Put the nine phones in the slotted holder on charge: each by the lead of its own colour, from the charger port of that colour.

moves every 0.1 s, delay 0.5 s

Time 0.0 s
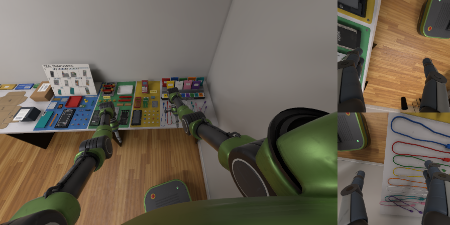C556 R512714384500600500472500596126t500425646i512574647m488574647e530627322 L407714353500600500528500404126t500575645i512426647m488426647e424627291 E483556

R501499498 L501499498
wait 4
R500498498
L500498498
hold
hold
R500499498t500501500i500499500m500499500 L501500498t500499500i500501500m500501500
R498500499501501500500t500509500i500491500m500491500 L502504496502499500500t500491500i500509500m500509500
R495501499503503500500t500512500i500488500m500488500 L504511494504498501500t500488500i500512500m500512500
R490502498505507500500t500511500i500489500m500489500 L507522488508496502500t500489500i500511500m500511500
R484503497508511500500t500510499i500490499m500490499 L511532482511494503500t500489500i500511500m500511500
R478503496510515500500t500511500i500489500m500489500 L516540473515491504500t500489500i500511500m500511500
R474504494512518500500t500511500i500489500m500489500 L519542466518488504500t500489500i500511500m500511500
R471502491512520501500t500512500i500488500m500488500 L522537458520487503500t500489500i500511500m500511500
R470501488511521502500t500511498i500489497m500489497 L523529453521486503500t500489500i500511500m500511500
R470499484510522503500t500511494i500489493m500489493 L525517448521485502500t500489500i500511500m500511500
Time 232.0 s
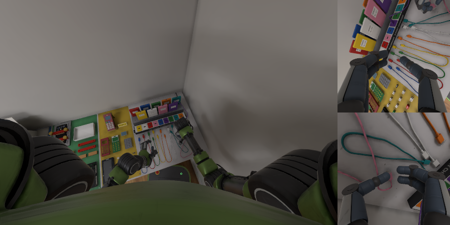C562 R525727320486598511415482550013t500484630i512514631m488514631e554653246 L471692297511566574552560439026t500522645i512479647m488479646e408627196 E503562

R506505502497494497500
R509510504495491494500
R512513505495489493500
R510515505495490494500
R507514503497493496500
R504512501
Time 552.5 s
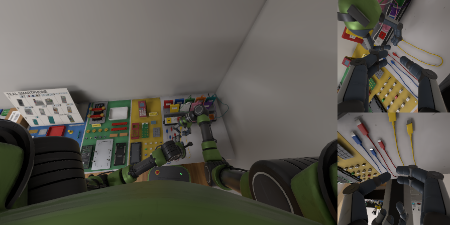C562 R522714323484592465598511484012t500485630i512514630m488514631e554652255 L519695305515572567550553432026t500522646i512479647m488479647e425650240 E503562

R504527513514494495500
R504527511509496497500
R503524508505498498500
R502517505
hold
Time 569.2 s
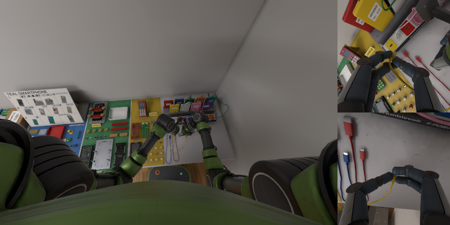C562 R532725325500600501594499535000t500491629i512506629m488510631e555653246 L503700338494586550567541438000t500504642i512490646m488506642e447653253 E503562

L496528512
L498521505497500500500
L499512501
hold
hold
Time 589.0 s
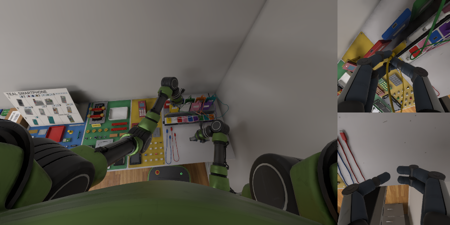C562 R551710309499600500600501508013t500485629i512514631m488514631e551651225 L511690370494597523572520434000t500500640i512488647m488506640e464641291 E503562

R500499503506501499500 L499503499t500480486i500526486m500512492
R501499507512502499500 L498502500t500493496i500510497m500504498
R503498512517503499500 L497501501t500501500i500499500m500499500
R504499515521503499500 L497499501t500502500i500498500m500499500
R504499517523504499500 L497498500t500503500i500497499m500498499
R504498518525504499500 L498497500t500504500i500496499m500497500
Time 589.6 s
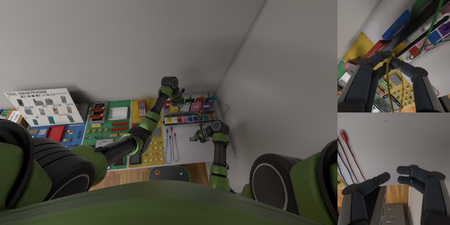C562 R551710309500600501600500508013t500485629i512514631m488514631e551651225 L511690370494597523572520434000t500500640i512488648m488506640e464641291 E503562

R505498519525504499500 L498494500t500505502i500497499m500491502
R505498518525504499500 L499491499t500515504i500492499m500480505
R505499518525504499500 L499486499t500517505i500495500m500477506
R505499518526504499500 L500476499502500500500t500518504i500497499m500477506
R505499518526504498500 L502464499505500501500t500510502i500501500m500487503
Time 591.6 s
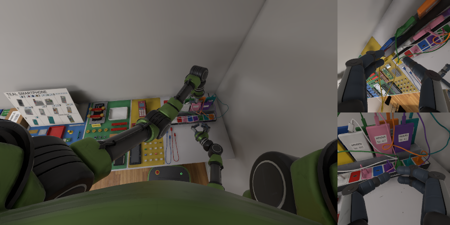C562 R558708340514533593599499485013t500485629i512514631m488514631e545647214 L534676373467592521565538434040t500529646i512472647m488472647e488621305 E503562

hold
L499499499
hold
hold
hold
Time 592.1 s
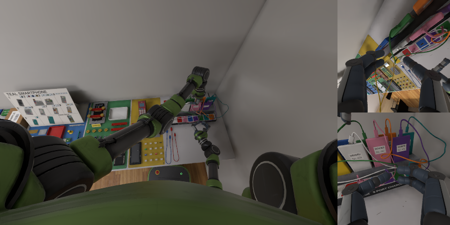C562 R559708343518518597598500482013t500485629i512514631m488514631e547649218 L535679372466592518564536432040t500529646i512472647m488472647e489619306 E503562

R498499499
L498498498
hold
hold
L498499499
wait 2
L498508499
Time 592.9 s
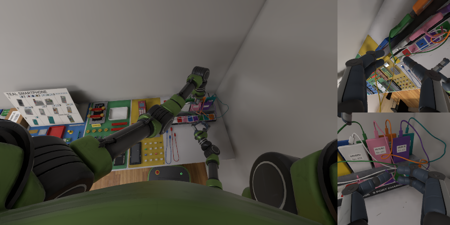C562 R559708344518517597598500482013t500485629i512514631m488514631e547649218 L535678372466592518564536432040t500529646i512472647m488472647e489619306 E503562

L498516499501499500500
L498524499
L498526499t500499500i500501500m500501500
L499524499
L499521499t500496500i500503500m500504500
L499516499t500491497i500507498m500508498
L499511499t500497500i500502500m500503500
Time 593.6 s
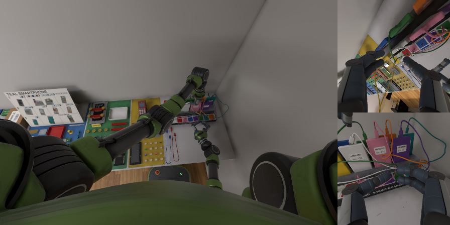C562 R559708344518517597598500482013t500485629i512514631m488514631e547649218 L535681373466592518564537433040t500529646i512472647m488472647e489619306 E503562

L499506499t500490497i500508498m500508498
Lt500503502i500499501m500498501
Lt500503501
Lt500503502i500498501m500499501
Li500501500
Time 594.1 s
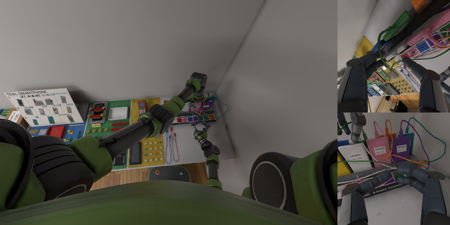C562 R559708344518517597598500482013t500485629i512514631m488514631e547649218 L535690373466592518565537433030t500524644i512476646m488477646e490618307 E503562

Lt500496500i500504500m500504500
Lt500495500i500505500m500505500
Lt500494500i500505500m500505500
Lt500495500i500505500m500505500
Lt500495500i500505500m500505500
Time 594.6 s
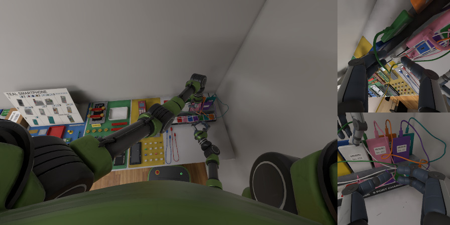C562 R559708344518517597598500482013t500485629i512514631m488514631e547649218 L535691373466592518565537433028t500523646i512478646m488478647e490617307 E503562

Lt500495500i500505500m500505500
Lt500495500i500505500m500505500
Lt500495500i500505500m500505500
Lt500495500i500505500m500505500
Lt500495500i500505500m500506500
Lt500495500i500505500m500506500
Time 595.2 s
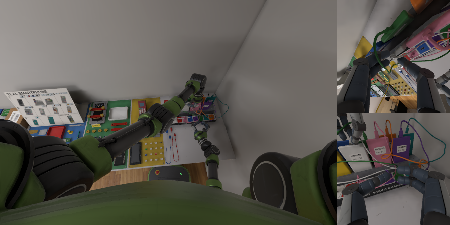C562 R559708344518517597598500482013t500485629i512514631m488514631e547649218 L535691373466592518565537433013t500516646i512485647m488485647e490617307 E503562

Lt500499500i500501500m500506500
Lm500506500
L498500499t500498499i500502499m500504499
Lt500484492i500513494m500510494
Lt500471482i500524488m500520488
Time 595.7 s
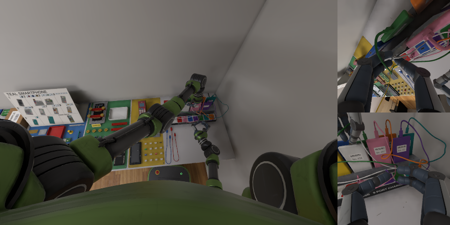C562 R559708344518517597598500482013t500485629i512514631m488514631e547649218 L535691373466592518565537433000t500509646i512491647m488493647e490617307 E503562

Lt500463472i500531481m500526481
Lt500466474m500524483
Lt500468476m500523485
Lt500471478m500518488
hold
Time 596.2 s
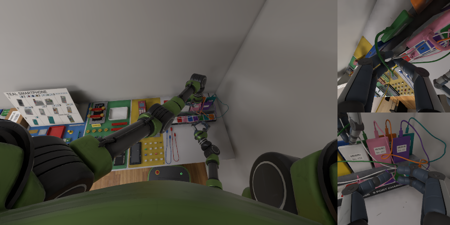C562 R559708344518517597598500482013t500485629i512514631m488514631e547649218 L535691373466592518565537433000t500505644i512491647m488500645e490617307 E503562

hold
L499497498500500499500
L498495498501500497500
L497494498503500492500
L496493498504499486500
L495493498506499481500
L494494497507499478500
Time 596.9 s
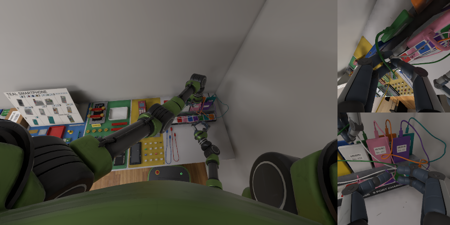C562 R559708344518517597598500482013t500485629i512514631m488514631e547649218 L535691373466592518565537433000t500501642i512490647m488506642e489618307 E503562

L493495497508499476500
L493496497508499475500
L493497497508499475500
L493498497507498475500
L494499497507498476500
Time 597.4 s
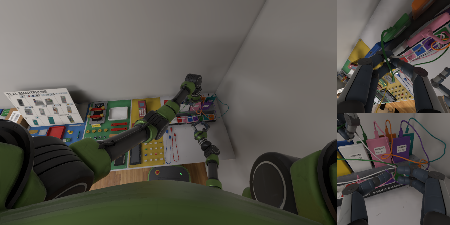C562 R559708344518517597598500482013t500485629i512514631m488514631e547649218 L534689372483596523571528436000t500501642i512490647m488506642e481629301 E503562

L494499497507498477500
L494499497507499479500
L495499498506499482500
L496500498504499487500
hold
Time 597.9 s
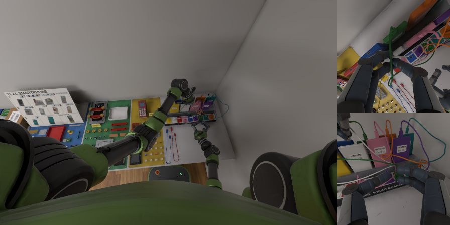C562 R559708344518517597598500482013t500485629i512514631m488514631e547649218 L533688372514594532579509439000t500501642i512490647m488506642e468640290 E503562

hold
hold
hold
hold
R499499499
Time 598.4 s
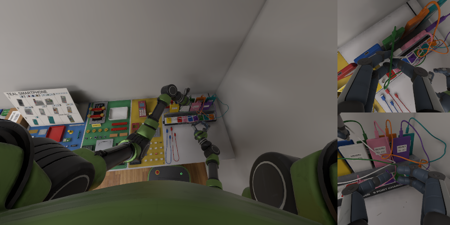C562 R559708344518517597598500482013t500485629i512514631m488514631e548649218 L532688372533586538580496440000t500501642i512490647m488506642e461645284 E503562

L499500499
L499503500
L500505500
L500506500
L500506499
L499505499
L499504499
L499503499
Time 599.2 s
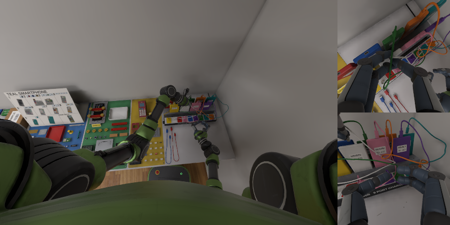C562 R559708344518517597598500482013t500485629i512514631m488514631e548649218 L532689372534586539580495440000t500501642i512490647m488506642e461645283 E503562

hold
hold
hold
L499503499
L498504499
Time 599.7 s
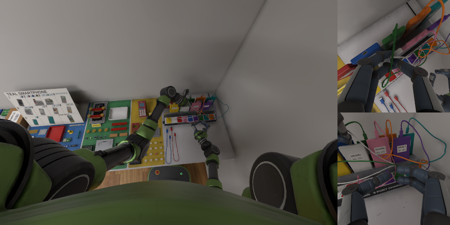C562 R559708344518517597598500482013t500485629i512514631m488514631e548649218 L532691372534586539580495440000t500501642i512490647m488506642e461645283 E503562

L497505498
L496506498
L496508498
L496509498
hold
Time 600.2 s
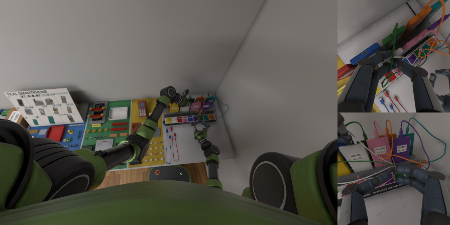C562 R559708344518517597598500482013t500485629i512514631m488514631e547649218 L532691372534586539580495440000t500501641i512490647m488506641e461645284 E503562

L496508498499500501500
hold
hold
L496508499496500500500
L496508499494500500500
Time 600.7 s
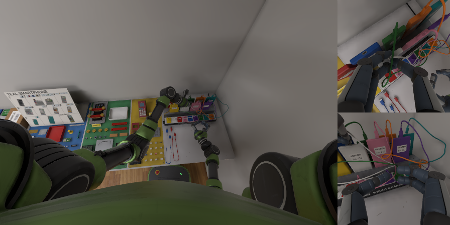C562 R559708344518517597598500482013t500485629i512514631m488514631e547649219 L532692373534585539580495440000t500500641i512490647m488506641e460645284 E503562

L496510499
L495512499495499501500
L495513498
L494514498
hold
hold
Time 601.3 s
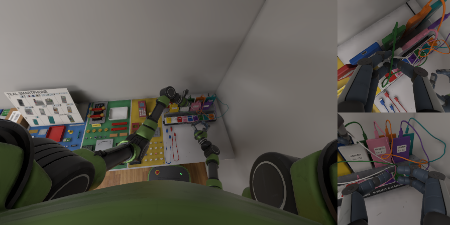C562 R559708344518517597598500482013t500485629i512514631m488514631e547649219 L532692373535586537580494440000t500500641i512490647m488506641e461645285 E503562

hold
L494510498
L495507498
L496504499
L497501499
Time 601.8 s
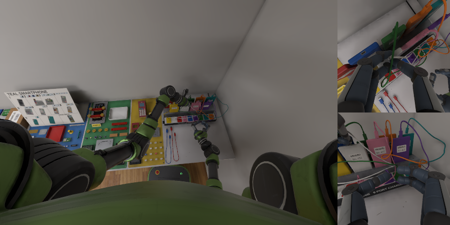C562 R559708344518517597598500482013t500485629i512514631m488514631e547649219 L532692373535586536580493440000t500500640i512490647m488507641e461644286 E503562

L498499500
L499497500
L499495499499500500500
L499494499
L499494499
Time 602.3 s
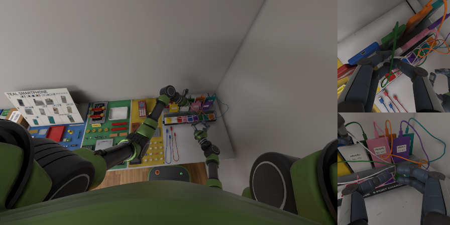C562 R559708344518517597598500482013t500485629i512514631m488514631e547649219 L532692373534587536580493440000t500500640i512490647m488507641e461644286 E503562

Lt500475481i500534480
hold
hold
hold
hold
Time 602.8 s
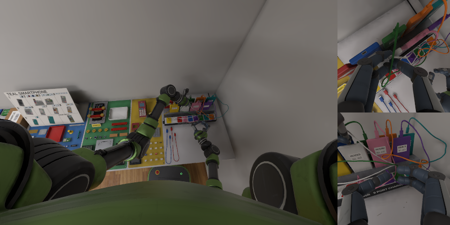C562 R559708344518518597598500482013t500485629i512514631m488514631e547649218 L532691372534588534580492441000t500498640i512489648m488507641e461644285 E503562

hold
hold
L500500498502497496500
L501500498504494491500
L501501497506492488500
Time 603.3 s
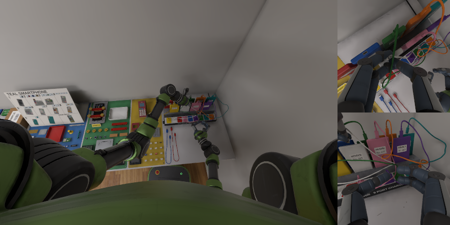C562 R559708344518517597598500482013t500485629i512514631m488514631e547649218 L532690372534588534580492441000t500498640i512489648m488507640e461644285 E503562

L501502496507491486500
hold
L500501498
L500499499502498497500
hold
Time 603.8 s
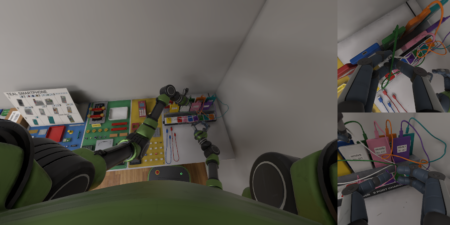C562 R559708344518517597598500482013t500485629i512514631m488514631e547649218 L532690372537585537582490443000t500498640i512489648m488507640e460646282 E503562

hold
hold
L500501498
hold
L500503498
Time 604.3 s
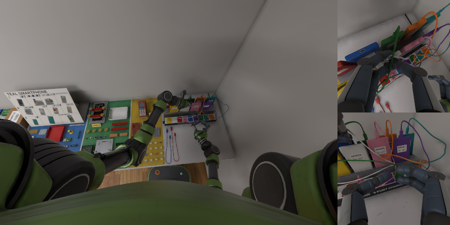C562 R559708344518517597598500482013t500485629i512514631m488514631e548649218 L533691372543579545584484448000t500498640i512489648m488508640e458648278 E503562

L500503499
L500504499
L500503499
L499503499
L499502499
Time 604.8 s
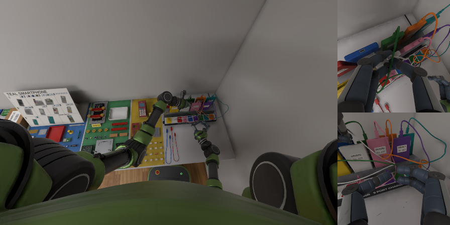C562 R559708344518517597598500482013t500485629i512514631m488514631e548649218 L533691372543578545584483448000t500498640i512489648m488508640e457648278 E503562

hold
hold
L500501499499500504500
L500501499499500509500
L501501499498500514500
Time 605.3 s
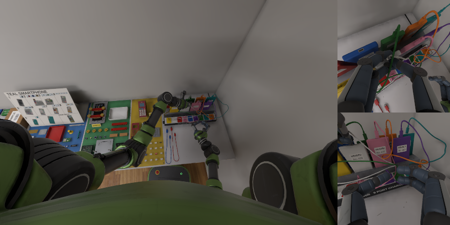C562 R559708344518517597598500482013t500485629i512514631m488514631e548649218 L533692372543578545584483448000t500498639i512489648m488508640e458648278 E503562

L501501499498500518500
L501501499498500521500
L500501499498500523500
L500501499498500523500
L500500499497500523500
L500500500498500521500
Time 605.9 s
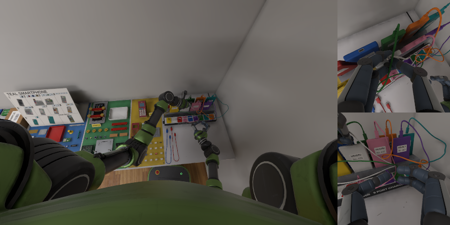C562 R559708344518517597598500482013t500485629i512514631m488514631e548649218 L533692372536582544585490448000t500498639i512489648m488508640e460647280 E503562

L499500500498499519500
L498499499499499513500
hold
hold
hold
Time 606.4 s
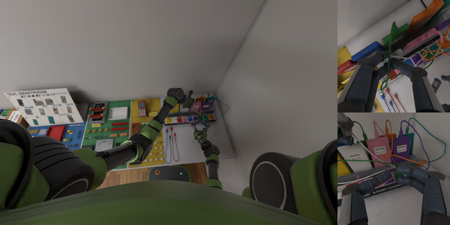C562 R559708344518517597598500482013t500485629i512514631m488514631e547649218 L533693372511590542584514448000t500498640i512489648m488508640e467643285 E503562

hold
hold
hold
L502500500
L504500500500501498500
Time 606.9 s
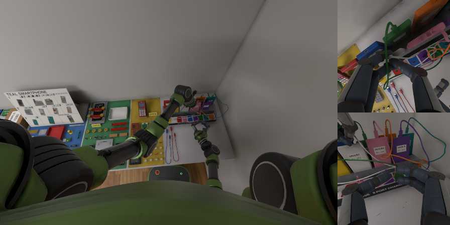C562 R559708344518517597598500482013t500485629i512514631m488514631e547649218 L533693372498591541582525448000t500498640i512489648m488508640e470641287 E503562

L505500500500501495500
L504499499500500492500
L501499499501500487500
L498499499502500483500
L496499499502500479500
